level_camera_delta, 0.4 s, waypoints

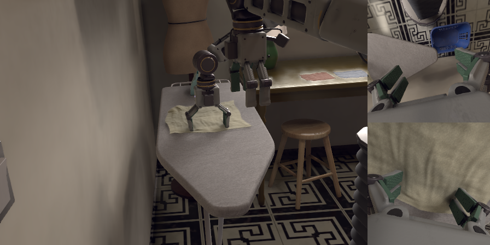R 49 534 1390, 0 100 0, 100 0 10, 112. L 127 285 910, 0 100 0, 15 0 -99, 112. Camera 1415, -2 34 94, 100 7 0

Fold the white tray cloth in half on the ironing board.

R506502484500500500499 L499501501
